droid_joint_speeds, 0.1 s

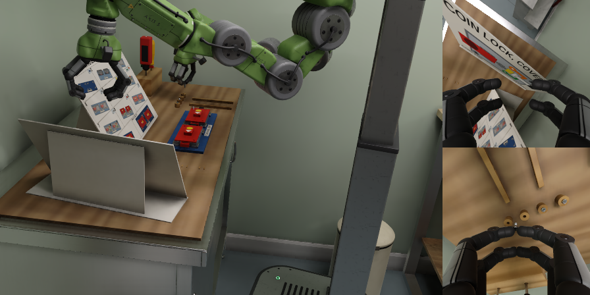R joints 3 16 56 39 134 125 53, 642 -238 74, 18 -5 -98, 20 98 -2, 3, tips 18 -10 131, 18 9 131, -18 6 130, -18 -6 130. L joints 39 39 70 13 118 150 -60, 522 558 265, 11 9 -99, 75 65 14, 45, tips 18 31 131, 18 -30 131, -18 -30 131, -18 29 130. Torso joints 740. Base. Camera -54 1448 621, 26 -87 -41, -95 -32 6

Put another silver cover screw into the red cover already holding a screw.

[-0.33, -0.58, 0.60, 0.09, -0.08, 0.36, -1.09, 1.00, 0.000, 0.000, 0.000, 0.000, 0.000, 0.000, 0.000, 0.000, 0.000, 0.000, 0.000, 0.000, 0.00, 0.00, 0.00, 0.00, 0.00, 0.00, 0.00, 0.65, 0.000, 0.000, 0.000, 0.000, 0.000, 0.000, 0.000, 0.000, 0.000, 0.000, 0.000, 0.000, 0.000, 0.000, 0.000, 0.00]
